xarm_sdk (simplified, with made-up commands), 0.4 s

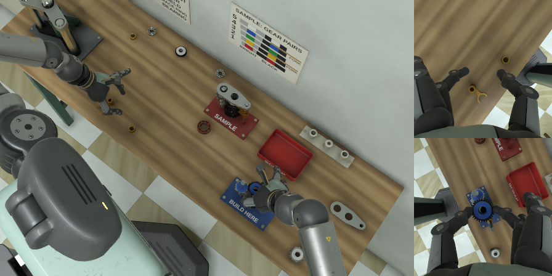R 455 -91 185, 8 46 -88, 99 -17 0, 36, tips 0 -28 145, 23 78 145, 0 25 146, -23 77 145. L 337 423 81, 33 -34 -88, -71 -70 0, 52, tips 0 36 145, 23 -102 130, 0 -34 146, -23 -100 131. Base. Camera 154 -229 1448, 22 26 -94, 76 -65 0
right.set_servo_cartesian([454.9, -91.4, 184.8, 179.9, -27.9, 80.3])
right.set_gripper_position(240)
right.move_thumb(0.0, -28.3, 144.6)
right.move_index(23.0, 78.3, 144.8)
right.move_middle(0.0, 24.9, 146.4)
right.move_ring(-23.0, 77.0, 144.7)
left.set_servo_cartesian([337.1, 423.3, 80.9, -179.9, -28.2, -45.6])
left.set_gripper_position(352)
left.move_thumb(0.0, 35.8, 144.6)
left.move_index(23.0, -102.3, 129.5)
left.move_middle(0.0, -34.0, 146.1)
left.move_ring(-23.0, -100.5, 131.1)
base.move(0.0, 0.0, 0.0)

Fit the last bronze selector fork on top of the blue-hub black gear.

right.set_servo_cartesian([455.1, -91.3, 185.0, 179.9, -28.0, 80.2])
right.set_gripper_position(142)
right.move_thumb(0.0, -11.7, 139.7)
right.move_index(23.0, 78.4, 144.7)
right.move_middle(0.0, 0.2, 137.4)
right.move_ring(-23.0, 77.1, 144.6)
left.set_servo_cartesian([320.6, 479.0, 50.0, -179.7, -28.2, -33.3])
left.set_gripper_position(357)
left.move_thumb(0.0, 36.2, 144.6)
left.move_index(23.0, -102.5, 129.6)
left.move_middle(0.0, -34.4, 146.1)
left.move_ring(-23.0, -103.5, 128.1)
base.move(0.1, 0.0, 0.0)
